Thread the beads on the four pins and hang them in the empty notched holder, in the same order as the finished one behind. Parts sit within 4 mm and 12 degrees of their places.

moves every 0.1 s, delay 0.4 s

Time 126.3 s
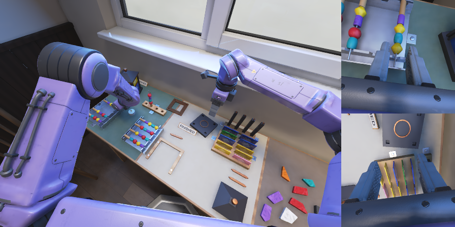C552 R549615343500600500553500585060e608568284 L418644377438569537552500586030e453540305 E507552

hold
L500499500501501500481
L500500500
L500500500500500500500
hold
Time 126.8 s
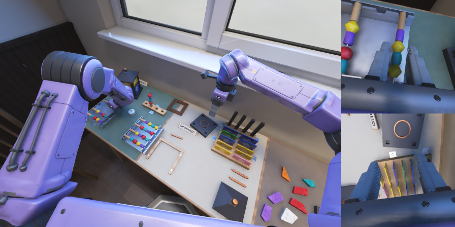C552 R549615342500600500553500585060e608568284 L411649380438569537552500586030e450545308 E507552

hold
L502500499
L504500497
hold
L503500498500500500510
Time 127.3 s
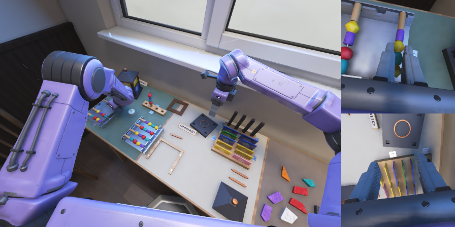C552 R549615342500600500553501585060e608568284 L411649380438569537552500585016e450545307 E507552

hold
hold
hold
L500496500
L501483500499500498500e489485495
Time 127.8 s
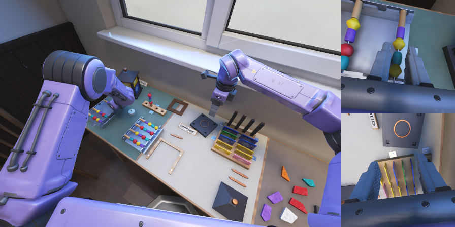C552 R549615342500600500553501585060e608568284 L413649380438569537552500585026e451545307 E507552

L502469500498500495500e479473489
L507466500496498490500e467470487
L514474499493497485500
L522483500491497481500
L525488501491497480488
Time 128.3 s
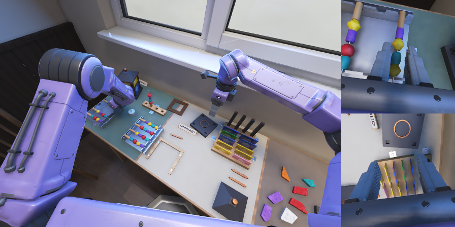C552 R549615342500600500553501585060e608568283 L413646380439570537552500585026e450544306 E507552

L528490501491497479500
L529491500491497479500
L529491500490497479500
L529492500490497479500
L530492501491497479500
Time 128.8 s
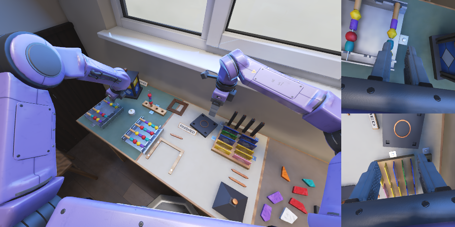C552 R549615342500600500553501585060e608568283 L421636380457586527548497588013e434534302 E507552

L530492501491497479500
L530491501491497480500
L530491500491497480500
L530490501491497480500
L530489501491497479500
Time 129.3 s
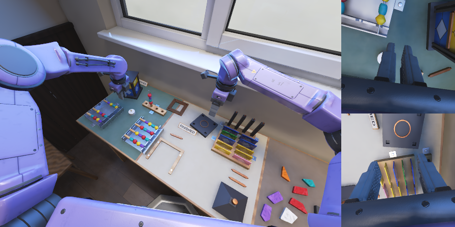C552 R549615342500600500553500585060e608568283 L435632380489599511542495590014e421539302 E507552

L530489501491497479500
L530489500491497479500
L530489501491497480500
L530488501490497480500
L530488501490497479500
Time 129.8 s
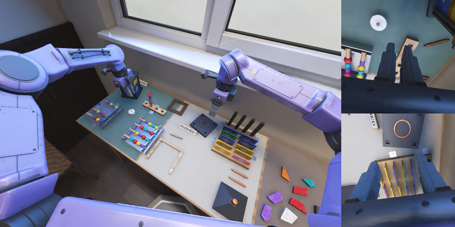C552 R549615342500600500553500585060e608568284 L447628380516599499537495593014e418545304 E507552

L530488501491497479500
L530487501491497479500
L528487501492497481500
L519491501494498486500
hold
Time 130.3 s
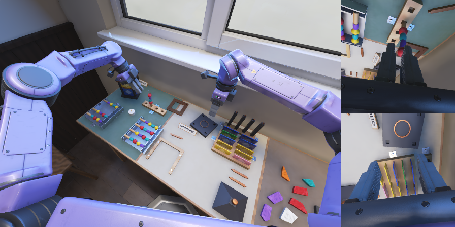C552 R549615342500600500553500585060e608568284 L460622381546588487532498595014e418554308 E507552

L502499500
hold
hold
hold
hold
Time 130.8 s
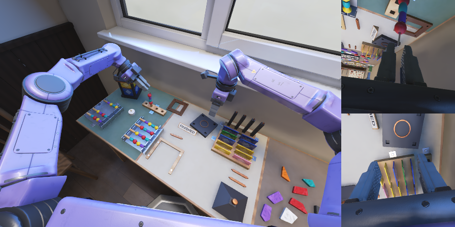C552 R549615342500600500553501585060e608568283 L469618382564574481528500596014e420562310 E507552

hold
hold
hold
hold
hold
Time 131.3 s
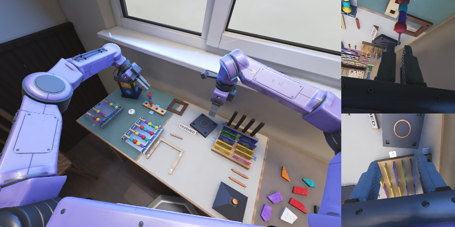C552 R549615342500600500553501585060e608568284 L469618381564574481528500596014e420562311 E507552

hold
hold
hold
hold
hold
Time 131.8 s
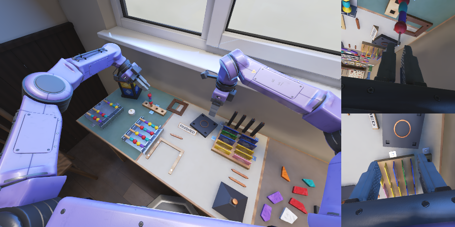C552 R549615342500600500553500585060e608568284 L469618382564574481528500596014e420562310 E507552

hold
hold
hold
hold
hold
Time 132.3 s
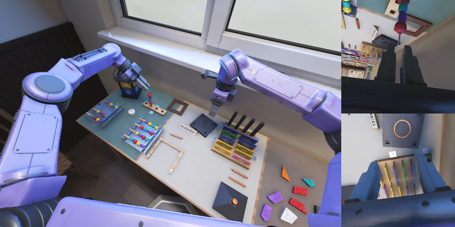C552 R549615342500600500553500585060e608568284 L469618382564574481528500596014e420562311 E507552

hold
L500508500
L500515500
L500519500
L500516500
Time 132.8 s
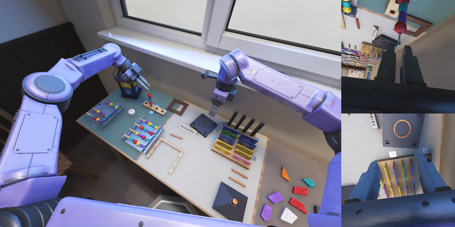C552 R549615342500600500553500585060e608568284 L469618382564574481528500596014e420562311 E507552

hold
L500504499
hold
L500500500500500500486
hold
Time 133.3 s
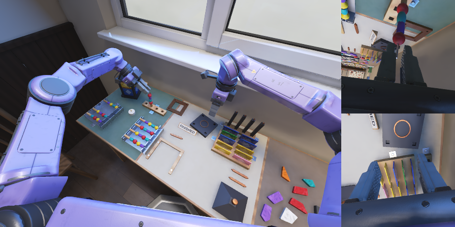C552 R549615342500600500553501585060e608568283 L469624381564574481528500596014e421564311 E507552

L500500500
hold
L500498500
L500490500
L500481500
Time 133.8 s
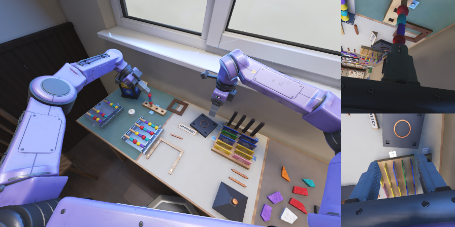C552 R549615342500600500553501585060e608568284 L469625382564574481528500596002e421565311 E507552

L500476500
L499478499500501501500
L493487497503501507500
L485496495506502514500
L480503494509503519500
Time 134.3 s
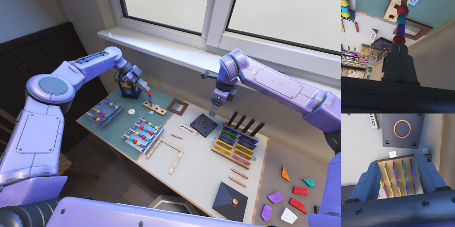C552 R549615342500600500553501585060e608568283 L469621381564574481528500596002e420563311 E507552

L478505493509503521500
L478505493509503521500
L478505493509503521500
L478506494509503520500
L478506494509504521500
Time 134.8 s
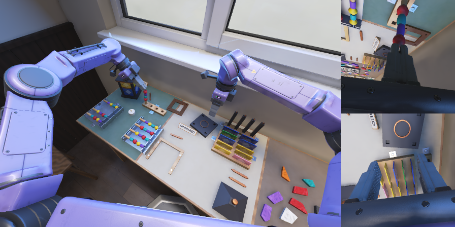C552 R549615342500600500553501585060e608568284 L464617380551585485531498595002e418555308 E507552

L478506494509503521500e503478489
L478506494509503521500
L478507494509503520500
L479507495509503520500
L480508495510503521500
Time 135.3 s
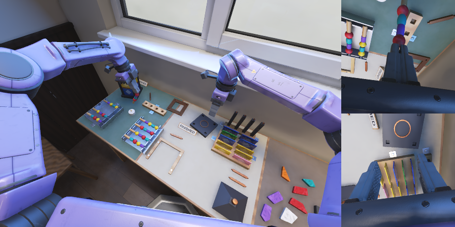C552 R549615342500600500553501585060e608568284 L453620377518598498537495593002e418541302 E507552

L480507495510503521500
L480508495509504521500
L480507495509503520500
L480508495509503521500
L480507495509503521500
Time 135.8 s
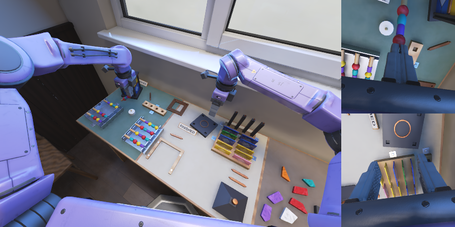C552 R549615342500600500553501585060e608568284 L444624375487598512543495590002e424532298 E507552

L480506495509503521500
L481506495509503520500
L481506495510503520500
L480507494509503520500e543504498
L472514489507502515500
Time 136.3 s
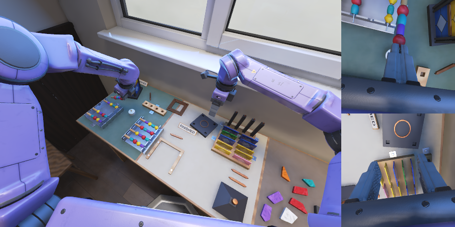C552 R549615342500600500553501585060e608568284 L435627372458587526548497587002e437526296 E507552

L465523485504501509500
L465530484
L473532487
L485523492
hold
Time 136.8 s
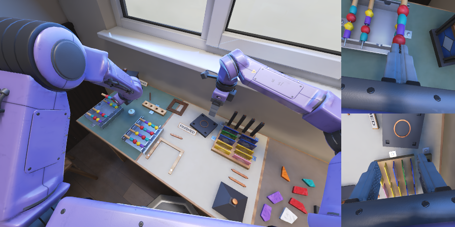C552 R549615342500600500553501585060e608568284 L424632369439570537552500585002e453528296 E507552

hold
hold
hold
hold
hold
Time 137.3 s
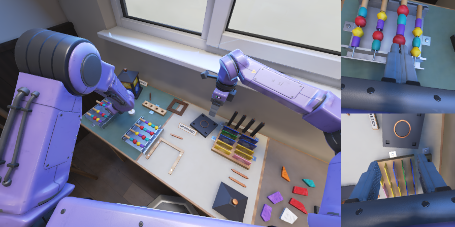C552 R549615342500600500553501585060e608568283 L417641365439569537552500585002e455533299 E507552

hold
hold
hold
hold
hold
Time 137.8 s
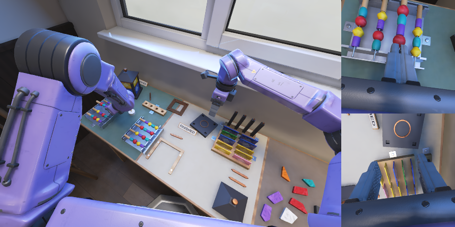C552 R549615342500600500553501585060e608568283 L417641365439570537552500585002e455532299 E507552

hold
hold
hold
hold
hold
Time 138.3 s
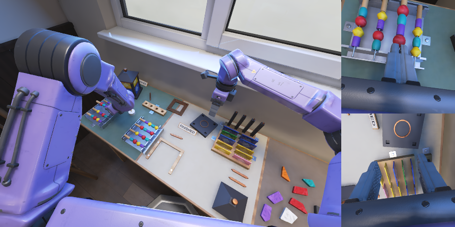C552 R549615342500600500553501585060e608568284 L417641365439570537552500585002e455532299 E507552

hold
hold
hold
hold
hold
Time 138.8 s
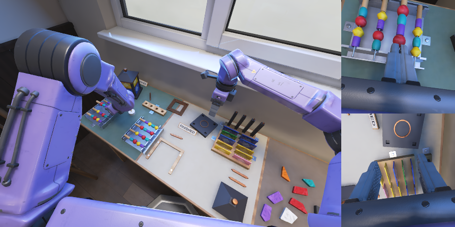C552 R549615342500600500553501585060e608568284 L417641365439570537552500585002e455532299 E507552

hold
hold
hold
hold
hold
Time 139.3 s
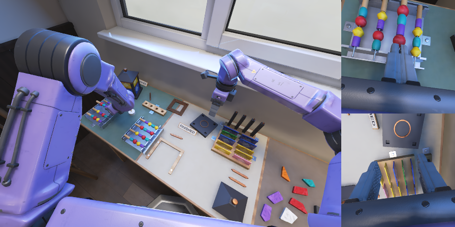C552 R549615342500600500553501585060e608568284 L417641365439570537552500585002e455532299 E507552

hold
hold
hold
hold
L499511500
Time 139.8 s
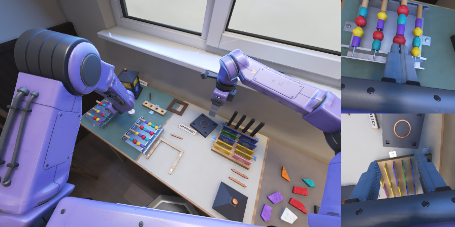C552 R549615342500600500553501585060e608568284 L417641365439570537552500585002e455532299 E507552

L499520500
L499523500
L500516500
hold
L500502499500500500527
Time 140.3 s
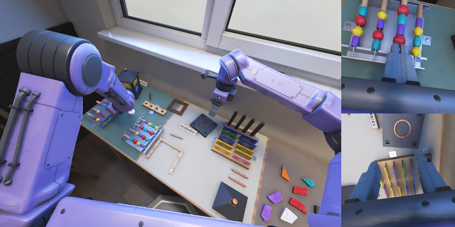C552 R549615343500600500553500585060e608568284 L417643365439570537552500585002e456533299 E507552

hold
hold
hold
L500499500
L498491501
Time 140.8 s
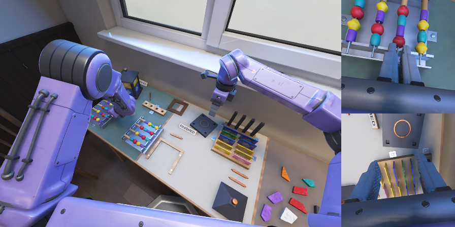C552 R549615343500600500553500585060e608568284 L417648365439569537552500585025e458538302 E507552

L495485503e491489496
L485486510e484493500
L475496515e480502506
L471509517e482513512
L475517515e486518513
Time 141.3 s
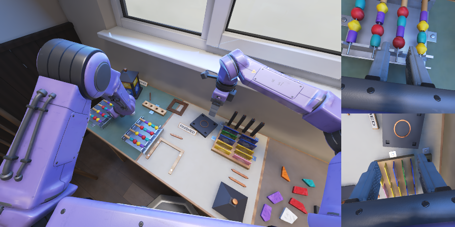C552 R549615342500600500553501585060e608568284 L416646366439570537552500585029e456536301 E507552

L486514510e493514509
L494507504e498507504
Le500501501
L500499499501501500480
hold
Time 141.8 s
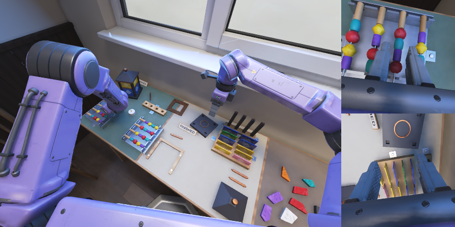C552 R549615342500600500553500585060e608568283 L406649371439570537552501586029e450540305 E507552

L500500500
hold
hold
L502500499
L504499498
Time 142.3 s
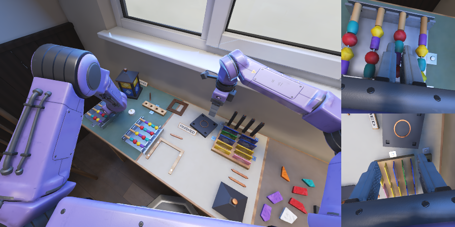C552 R549615342500600500553500585060e608568284 L406649372439569538553500585013e450541305 E507552

L504499498
L503499498500500500513
L501500499
hold
hold
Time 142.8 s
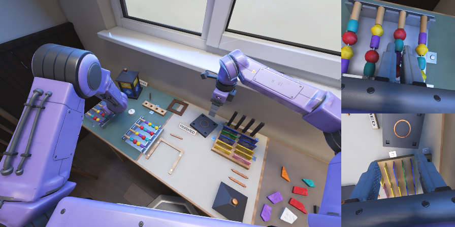C552 R549615342500600500553501585060e608568284 L407649371439569538553500585013e451541305 E507552

L500497500
L500483500
L500465500
L500450500e486465479
L500444499e482463475
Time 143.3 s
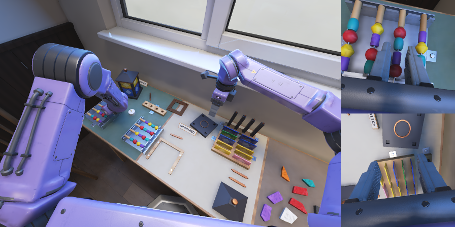C552 R549615342500600500553500585060e608568284 L407649371439569538553500585026e451541305 E507552

L500442499e481464473
L500443500499499500534e482468472
L500448500e484474474
L500458500e487480479
L500474500e492488487
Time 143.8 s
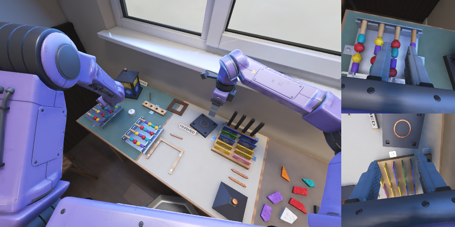C552 R549615343500600500553501585060e608568284 L407629371439569538553500585026e445527296 E507552

L499488500e496495494
Le499499499
hold
hold
hold
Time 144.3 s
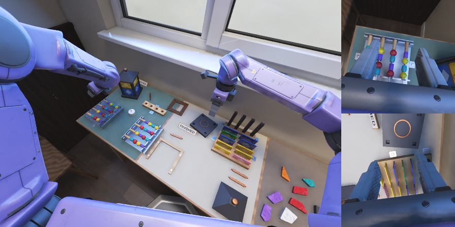C552 R549615343500600500553500585060e608568284 L407612371439570537552500585060e440518288 E507552

hold
hold
hold
hold
hold
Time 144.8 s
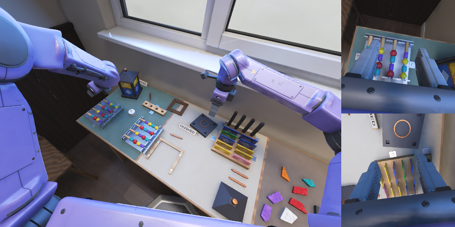C552 R549615343500600500553500585060e608568284 L407613371439570537552500585060e440518288 E507552

hold
hold
hold
hold
hold
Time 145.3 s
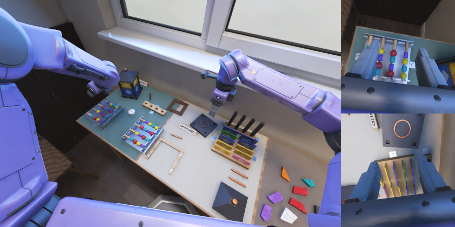C552 R549615342500600500553500585060e608568284 L407613371439570537552500585060e440518288 E507552

hold
hold
hold
hold
hold
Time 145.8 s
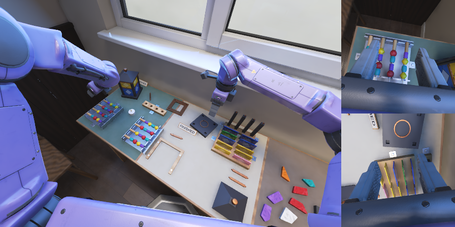C552 R549615342500600500553500585060e608568284 L407613371439570537552500585060e440518288 E507552

hold
hold
hold
hold
hold
